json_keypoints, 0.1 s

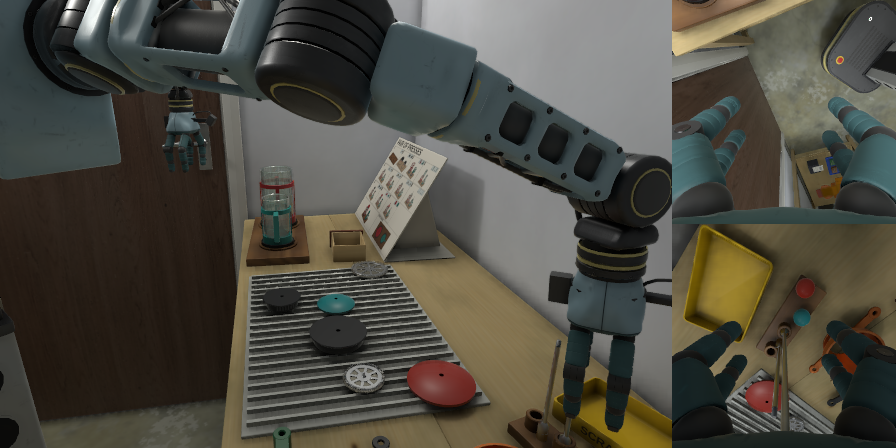R 322 -716 883, 1 -8 -100, -100 -9 0, 77, tips 19 -47 131, 19 47 131, -19 47 131, -19 -47 131. L 452 276 1000, 0 0 -100, -87 -50 0, 80, tips 19 48 131, 19 -48 131, -19 -48 131, -19 48 131. Base. Camera -158 -746 1201, 73 61 -32, 64 -77 -1
{"right": {"points": [320.9, -706.9, 1003.1, 370.1, -711.9, 883.5, 273.3, -720.8, 883.5], "thumb": [18.8, -46.5, 131.1], "index": [18.6, 46.8, 131.3], "middle": [-18.6, 47.0, 131.1], "ring": [-18.6, -46.6, 130.9]}, "left": {"points": [451.9, 276.6, 1119.7, 408.4, 251.4, 999.9, 494.8, 301.5, 999.6], "thumb": [19.0, 48.0, 131.2], "index": [18.6, -48.0, 131.3], "middle": [-18.6, -48.1, 131.5], "ring": [-18.6, 48.2, 131.4]}, "base": [0.0, 0.0, 0.000]}

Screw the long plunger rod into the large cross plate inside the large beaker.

{"right": {"points": [320.7, -706.6, 999.9, 370.3, -711.8, 880.3, 273.1, -720.9, 880.3], "thumb": [18.8, -46.7, 131.1], "index": [18.6, 46.5, 131.2], "middle": [-18.6, 47.0, 130.7], "ring": [-18.6, -47.2, 130.7]}, "left": {"points": [451.9, 276.7, 1119.7, 408.1, 251.3, 999.9, 495.0, 301.6, 999.5], "thumb": [19.0, 48.2, 131.2], "index": [18.6, -48.3, 131.2], "middle": [-18.6, -48.4, 131.4], "ring": [-18.6, 48.0, 131.3]}, "base": [0.0, -0.1, 0.000]}
